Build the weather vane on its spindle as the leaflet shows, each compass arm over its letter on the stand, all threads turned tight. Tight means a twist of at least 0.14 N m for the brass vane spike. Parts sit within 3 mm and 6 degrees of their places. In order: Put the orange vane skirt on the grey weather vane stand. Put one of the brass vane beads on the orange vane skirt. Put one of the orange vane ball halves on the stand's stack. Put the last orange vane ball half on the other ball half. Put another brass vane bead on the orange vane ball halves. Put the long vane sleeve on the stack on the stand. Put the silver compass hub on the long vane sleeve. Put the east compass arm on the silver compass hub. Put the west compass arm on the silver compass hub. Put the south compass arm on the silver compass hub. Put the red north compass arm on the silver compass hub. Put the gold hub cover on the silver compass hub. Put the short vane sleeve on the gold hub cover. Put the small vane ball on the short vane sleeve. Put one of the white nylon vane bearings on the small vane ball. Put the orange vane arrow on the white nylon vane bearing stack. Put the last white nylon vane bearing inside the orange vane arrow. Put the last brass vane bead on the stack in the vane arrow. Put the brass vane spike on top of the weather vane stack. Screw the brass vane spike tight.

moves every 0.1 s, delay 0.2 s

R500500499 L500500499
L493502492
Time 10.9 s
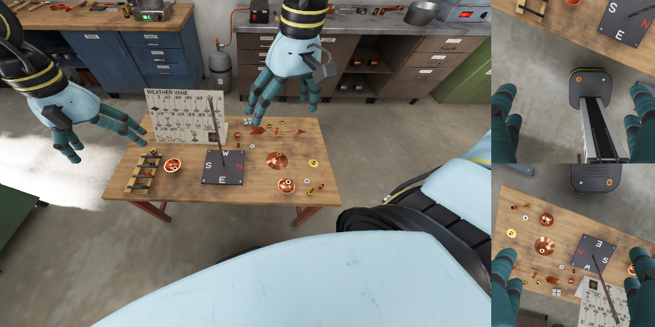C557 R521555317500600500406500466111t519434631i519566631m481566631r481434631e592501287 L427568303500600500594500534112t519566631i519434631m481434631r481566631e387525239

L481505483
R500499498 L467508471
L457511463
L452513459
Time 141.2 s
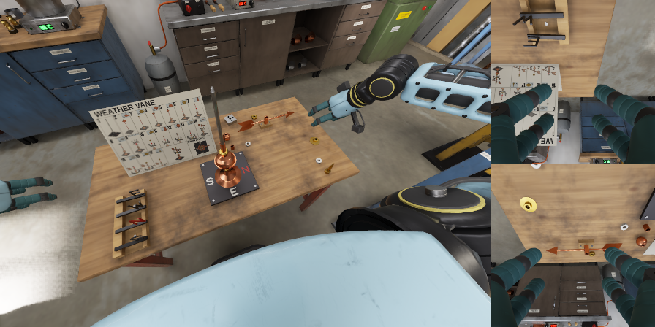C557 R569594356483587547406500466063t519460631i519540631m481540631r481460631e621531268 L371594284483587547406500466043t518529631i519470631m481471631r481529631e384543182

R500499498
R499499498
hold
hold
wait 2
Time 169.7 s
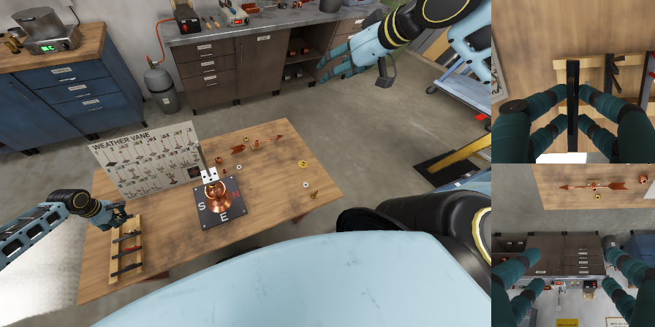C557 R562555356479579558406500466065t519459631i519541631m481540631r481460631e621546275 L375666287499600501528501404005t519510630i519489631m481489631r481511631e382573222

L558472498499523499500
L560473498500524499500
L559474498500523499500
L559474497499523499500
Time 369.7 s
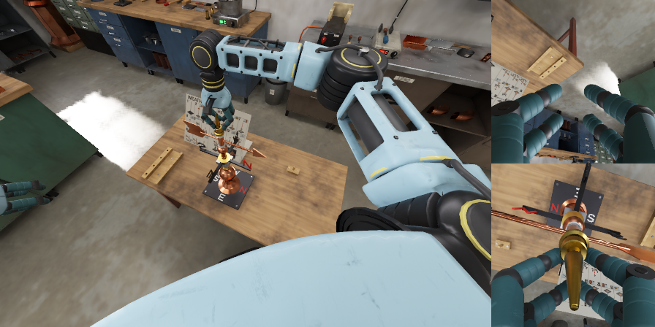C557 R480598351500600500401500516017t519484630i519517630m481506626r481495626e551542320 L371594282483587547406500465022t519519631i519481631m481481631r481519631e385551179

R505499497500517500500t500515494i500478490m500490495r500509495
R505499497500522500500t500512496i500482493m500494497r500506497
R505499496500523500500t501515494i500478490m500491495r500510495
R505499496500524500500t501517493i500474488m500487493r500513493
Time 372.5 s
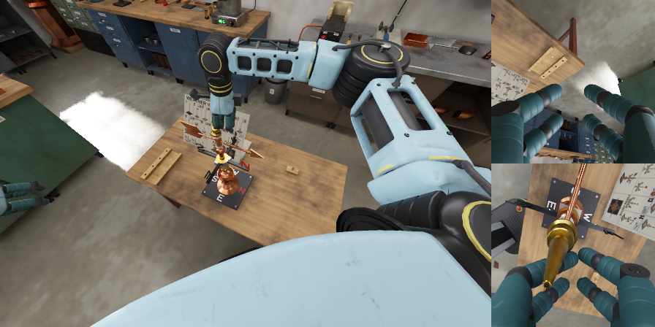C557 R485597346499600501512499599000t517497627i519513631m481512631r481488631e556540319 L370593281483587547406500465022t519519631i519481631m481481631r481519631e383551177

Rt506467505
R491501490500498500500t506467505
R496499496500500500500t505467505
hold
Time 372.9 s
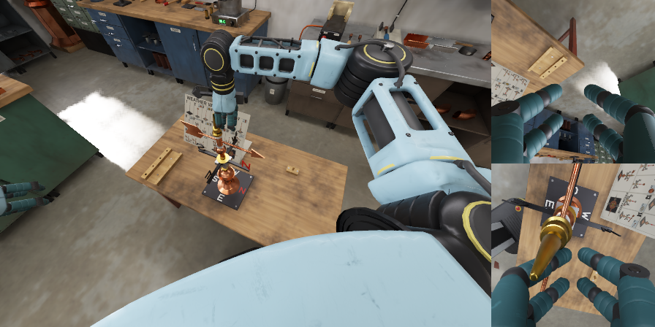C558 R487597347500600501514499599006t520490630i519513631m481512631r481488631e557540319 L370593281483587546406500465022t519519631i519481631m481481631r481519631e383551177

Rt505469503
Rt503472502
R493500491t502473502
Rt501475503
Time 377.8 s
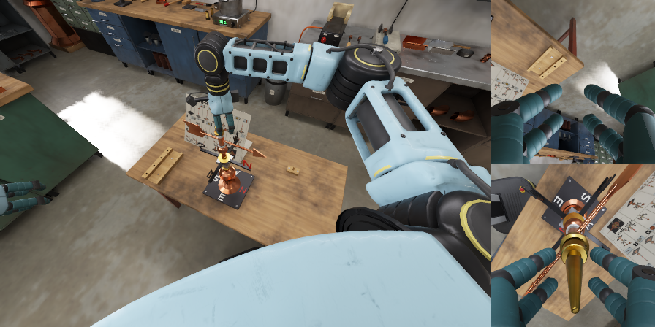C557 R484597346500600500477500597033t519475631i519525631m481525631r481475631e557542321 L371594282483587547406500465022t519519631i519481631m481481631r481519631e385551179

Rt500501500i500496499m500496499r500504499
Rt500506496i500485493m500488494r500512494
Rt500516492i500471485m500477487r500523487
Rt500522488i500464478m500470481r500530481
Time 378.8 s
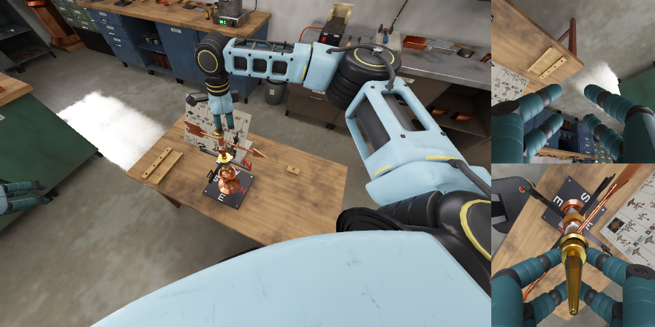C557 R484597346500600500477500597017t518484630i519518631m481505626r481495626e557542320 L371594282483587547406500465022t519519631i519481631m481481631r481519631e386551179

R502499498500505500500
R502499497500510500500
R502499497500513501500
R502499496500514501500e500497500
R502499496500514500500
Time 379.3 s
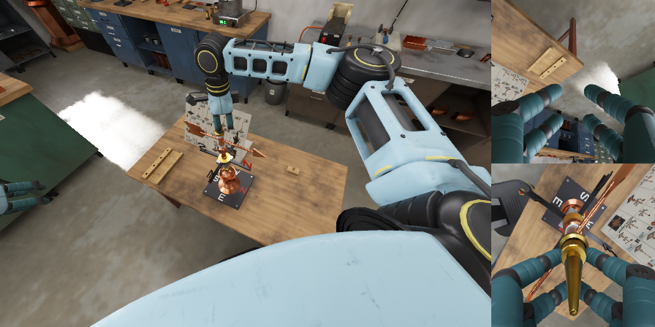C557 R484597346501600500484500599017t518484630i519518631m481505627r481495626e557542320 L371594282483587547406500465022t519519631i519481631m481481631r481519631e386551179

R502499499500500500500
hold
hold
hold
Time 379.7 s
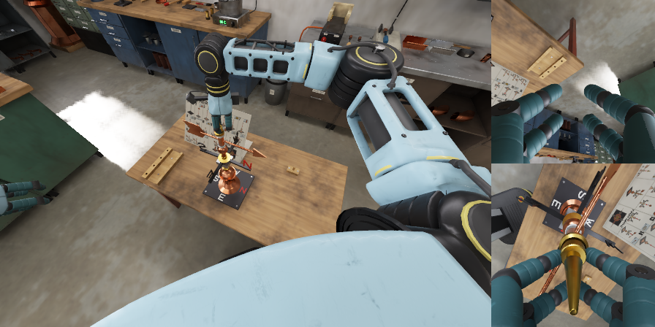C557 R484597345500600500492500600018t517484630i519518631m481505627r481495626e557541320 L371594282483587547406500465022t519519631i519481631m481481631r481519631e386551179

hold
Rt501521490i499464479m500480486r500521487
R502498499t501510496i500481492m500490494r500510494
R502496499t500499500i500501500m500501500r500499500
R502495499t500498500i500502500m500502500r500498500
R501493499t500496500i500504500m500504500r500496500
R500485498t500488500i500511499m500517502r500485502
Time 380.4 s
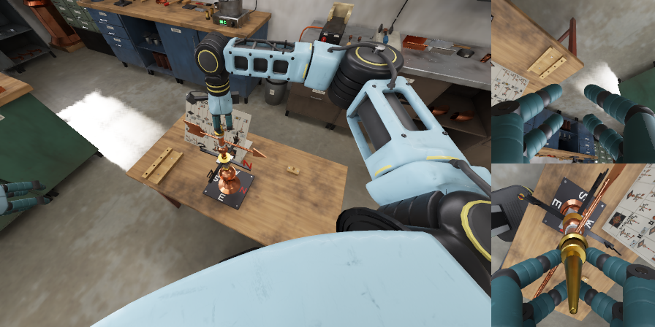C557 R484597346500600500490500599021t517482630i519519631m481506627r481493627e557541320 L371594282483587547406500465022t519519631i519481631m481481631r481519631e386551179

R499475498t501485501i500513500m500520504r500481504
R498462499t501491501i500509500m500519504r500482504
R501455499i500503500m500512502r500488502
R518464500m500507501r500493501
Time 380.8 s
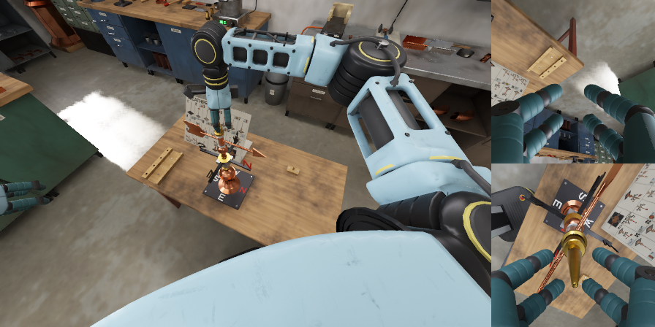C557 R484591346500600500490500600043t518470630i519529631m481521629r481480629e556539320 L371594282483587547406500465022t519519631i519481631m481481631r481519631e385551179

R538481501
R556499502
R565510502e556507492
R568515502r500499500e558508487
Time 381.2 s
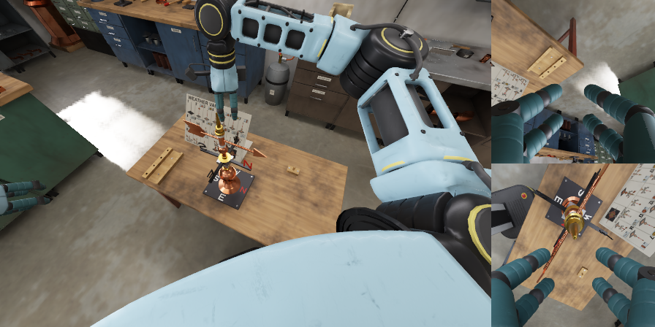C557 R491580346500600500490500599045t518469631i519531631m481530631r481471631e561535320 L371594282483587547406501465022t519519631i519481631m481481631r481519631e386551180

R567517502e556510483
R566517502e552511480
R564517502e549512477
R556515501e540510478
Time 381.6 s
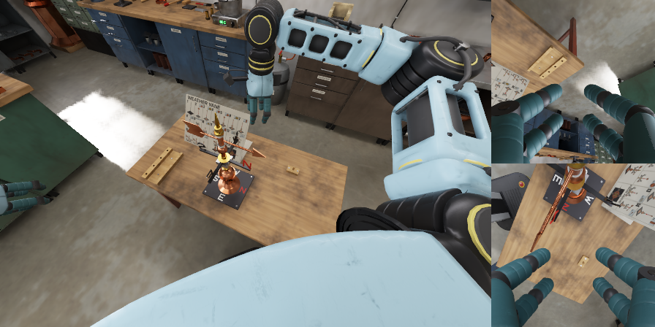C557 R514585347499600501490499600045t518469631i519531631m481530631r481470631e581538316 L371594282483587547406500465022t519519631i519481631m481481631r481519631e385551179

R545512500e530507481
R528507500
hold
hold
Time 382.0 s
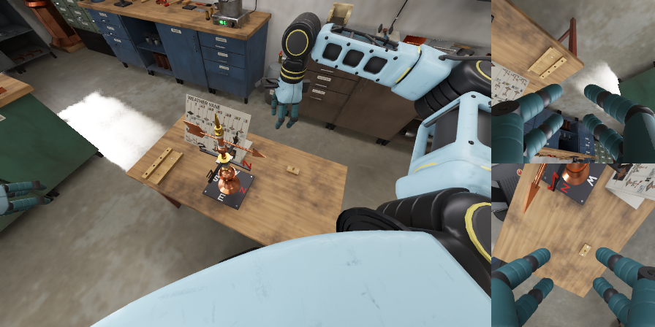C557 R532590348499600500490500600045t518469631i519531631m481530631r481470631e596541308 L371594282483587547406500465022t519519631i519481631m481481631r481519631e385551180

R500500499500500500500
hold
hold
hold
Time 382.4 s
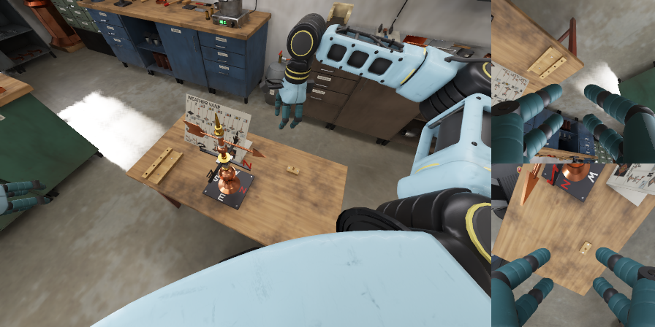C557 R534590348500600500490500600045t518469631i519531631m481530631r481470631e598541306 L371594282483587547406500465022t519519631i519481631m481481631r481519631e385551180

hold
hold
hold
hold
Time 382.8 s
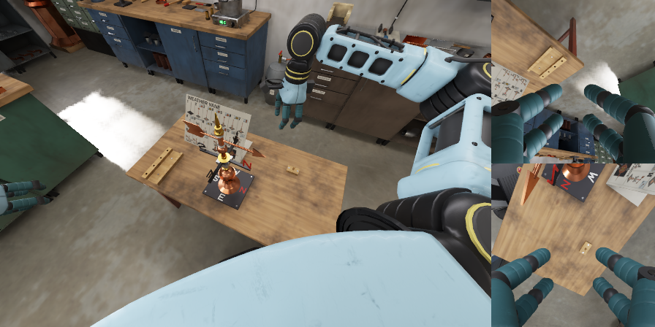C557 R534590348500600500490500600045t518469631i519531631m481530631r481470631e598542306 L371594282483587547406500465022t519519631i519481631m481481631r481519631e385551180

hold
hold
hold
hold
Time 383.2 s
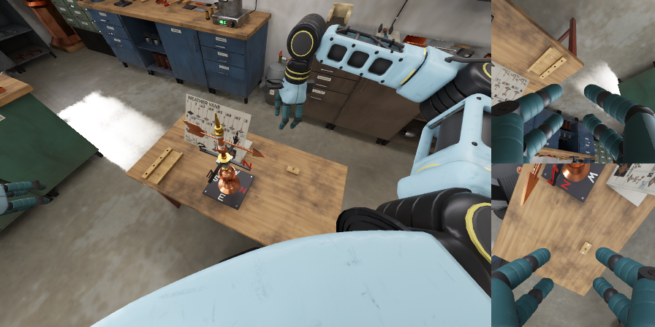C557 R534590348500600500490500599045t518469631i519531631m481530631r481470631e598542306 L371594282483587547406500465022t519519631i519481631m481481631r481519631e385551180

hold
hold
hold
hold
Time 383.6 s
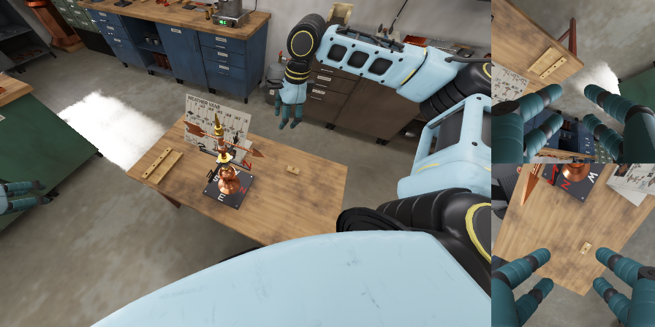C557 R534590348500600500490500599045t518469631i519531631m481530631r481470631e598542306 L371594282483587547406500465022t519519631i519481631m481481631r481519631e385551180

done
